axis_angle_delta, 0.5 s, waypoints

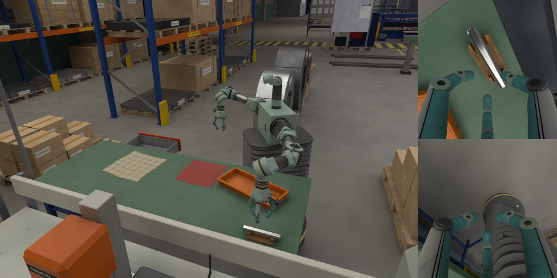R 354 -265 940, -1 0 -100, -99 11 0, 38, tips 0 -27 146, 23 13 147, -23 13 147. L 354 768 951, 4 8 -100, 50 86 9, 55, tips 0 36 147, 31 -18 147, -31 -18 147. Base. Camera 677 1730 1814, -10 -90 -43, -99 13 -3

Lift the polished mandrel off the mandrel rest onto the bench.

right position: -0.1 0.1 0.1; rotation: -0.93 -0.33 0.15 0.1; gripper: 3.8; thumb: 0.0 0.0 0.0; index: 0.0 0.0 0.0; middle: 0.0 0.0 0.0
left position: -0.1 0.1 0.0; rotation: -0.41 -0.91 0.03 0.2; gripper: 5.6; index: 0.0 -0.1 0.1; middle: 0.0 0.0 0.0
base: 0.2 0.1 -0.6
